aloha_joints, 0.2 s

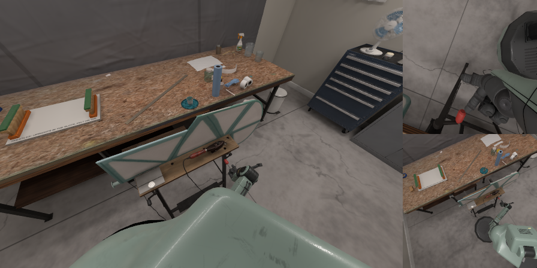R joints 100 7 90 23 -81 125, 101 -552 743, 64 -64 -42, -30 30 -91, 0, tips 69 101 108, 21 69 152, 8 52 90, -13 48 80. Torso joints 628. Base. Head -60 50. Camera 68 -66 1604, 32 -55 -77, -86 -51 0
[1.742, 0.130, 1.572, 0.396, -1.415, 2.182, 0.00, 0.069, 0.101, 0.108, 0.021, 0.069, 0.152, 0.008, 0.052, 0.090, -0.013, 0.048, 0.080, 0.628, 0.000, 0.000, 0.000, -1.041, 0.878]

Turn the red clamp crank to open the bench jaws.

[1.683, 0.138, 1.547, 0.378, -1.373, 2.237, 0.00, 0.037, 0.054, 0.097, 0.016, 0.066, 0.150, 0.008, 0.052, 0.090, -0.014, 0.048, 0.080, 0.628, 0.000, 0.000, 0.000, -1.039, 0.878]
